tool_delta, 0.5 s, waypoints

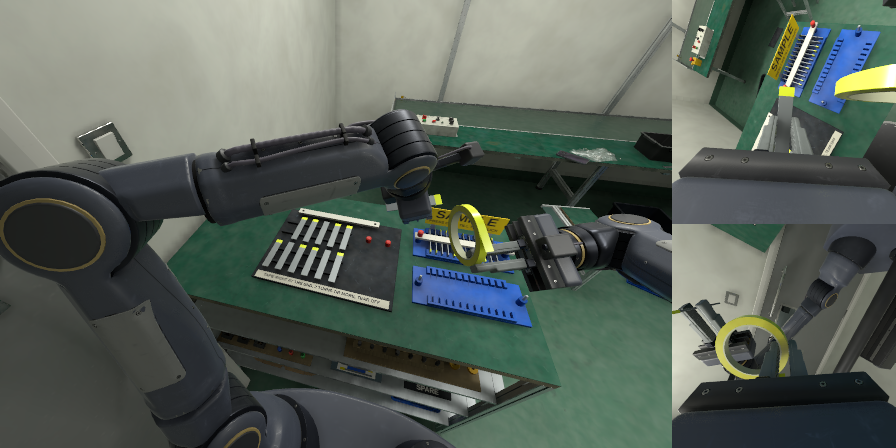R 223 312 237, -99 10 -8, 12 41 -90, 12. L 156 312 382, 37 77 52, 13 51 -85, 19. Base. Camera 636, 0 70 72, 100 0 0

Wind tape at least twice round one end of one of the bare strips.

R521559500499500380488 L500500500500500500481
